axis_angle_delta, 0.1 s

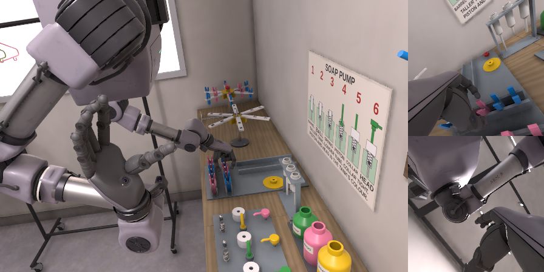R 70 -302 586, 60 -28 75, -75 12 65, 96, tips 15 -12 123, 26 105 124, 5 106 125, -16 106 122, -40 102 103. L 224 356 78, 0 0 -100, -97 -23 0, 23, tips 15 -20 125, 23 -72 126, 5 -44 74, -11 -40 66, -27 -37 59. Base. Camera 177 -692 747, -2 90 -44, 99 -5 -14

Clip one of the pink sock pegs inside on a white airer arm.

right position: 0.0 0.0 0.0; thumb: 0.0 0.0 0.0; index: 0.0 0.0 0.0; middle: 0.0 0.0 0.0; ring: 0.0 0.0 0.0
left position: 0.0 0.0 -0.6; rotation: 0.86 -0.46 0.21 0.1; gripper: 0.9; thumb: 0.0 -1.1 0.0; index: -0.1 1.1 0.0; middle: 0.0 0.0 0.0; ring: 0.0 0.0 0.0; little: 0.0 0.0 0.0
base: 0.0 0.0 0.0
